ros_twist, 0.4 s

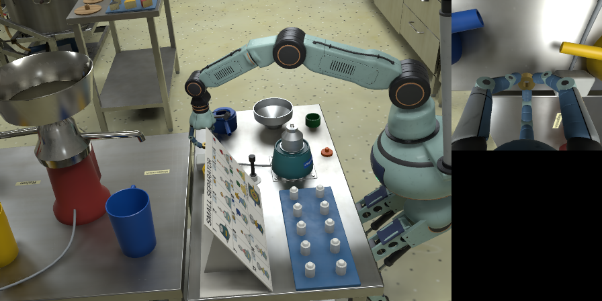R 617 -169 35, 0 0 -100, 51 86 0, 22, tips 0 -19 145, 16 10 145, -16 10 145. Base. Camera 488 1333 1063, 3 -82 -58, -100 2 -9

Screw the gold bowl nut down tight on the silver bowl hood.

twist: {linear: {x: -0.114, y: 0.051, z: 0.187}, angular: {x: 0.00, y: 0.01, z: 0.88}}
gripper: {position: 0.007}
thumb: {thumb_x: 0.000, thumb_y: 0.007, thumb_z: -0.004}
index: {index_x: -0.007, index_y: -0.008, index_z: -0.008}
middle: {middle_x: 0.005, middle_y: -0.007, middle_z: -0.005}
cmd_vel: {linear: {x: 0.000, y: 0.000}, angular: {z: 0.000}}
